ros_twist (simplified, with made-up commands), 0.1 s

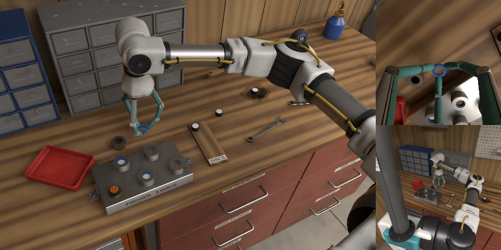R 648 42 52, 0 0 -100, -97 -25 0, 25, tips 0 -17 199, 18 10 199, -16 10 199. Camera 64 313 725, 56 -42 -72, -57 -82 4

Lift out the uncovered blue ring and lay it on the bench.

twist: {linear: {x: 0.007, y: 0.005, z: -0.063}, angular: {x: 0.00, y: 0.00, z: 0.00}}
gripper: {position: 0.010}
thumb: {thumb_x: 0.000, thumb_y: 0.000, thumb_z: 0.000}
index: {index_x: 0.000, index_y: 0.000, index_z: 0.000}
middle: {middle_x: 0.000, middle_y: 0.000, middle_z: 0.000}
